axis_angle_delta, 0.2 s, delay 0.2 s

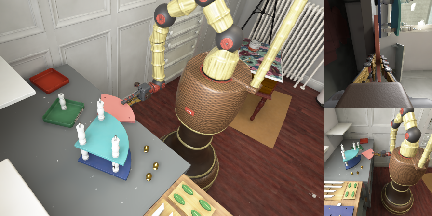R 408 -286 771, 100 2 1, -1 0 100, 12. Base. Camera 994 368 1628, -59 -41 -70, -67 73 14

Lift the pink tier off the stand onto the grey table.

position: 0.0 0.0 -0.5; rotation: 0.55 -0.81 0.20 0.3; gripper: 4.4
